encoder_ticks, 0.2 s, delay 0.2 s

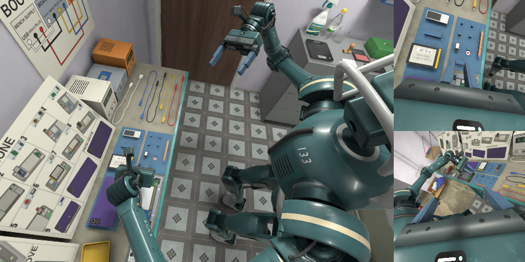R joints 56 54 -17 117 -64 80 9, 396 -154 338, 17 86 -48, 82 -39 -41, 110. L joints 66 52 -70 91 -79 61 -43, 530 173 63, 17 -60 -78, -96 -29 1, 22. Torso joints 381. Base. Camera 339 368 750, 10 -52 -85, -91 -39 14
2691,2663,1852,3379,1315,2960,2154,110,2801,2635,1251,3081,1151,2747,1558,22,381,0,0,2048

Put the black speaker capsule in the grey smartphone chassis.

2691,2663,1852,3379,1315,2960,2154,110,2815,2519,1231,3010,1098,2720,1606,22,381,0,0,2048
